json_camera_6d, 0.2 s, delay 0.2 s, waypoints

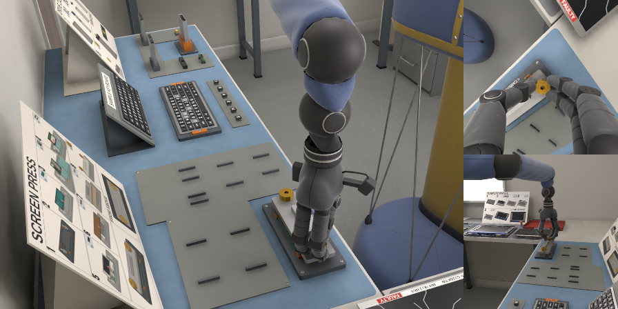R 156 150 895, 7 82 57, -47 53 -70, 18, tips 0 -20 176, 15 21 178, -15 20 178. Camera 703, -7 -82 -57
{"arm": {"position": [0.156, 0.150, 0.895], "rotation": [0.878, 0.223, -0.423, -0.473, 0.533, -0.702], "gripper": 0.018, "thumb": [0.000, -0.020, 0.176], "index": [0.015, 0.021, 0.178], "middle": [-0.015, 0.020, 0.178]}}

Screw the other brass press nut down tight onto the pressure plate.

{"arm": {"position": [0.157, 0.151, 0.894], "rotation": [0.432, 0.498, -0.751, -0.900, 0.295, -0.322], "gripper": 0.002, "thumb": [0.000, -0.010, 0.172], "index": [0.015, 0.013, 0.175], "middle": [-0.015, 0.012, 0.174]}}
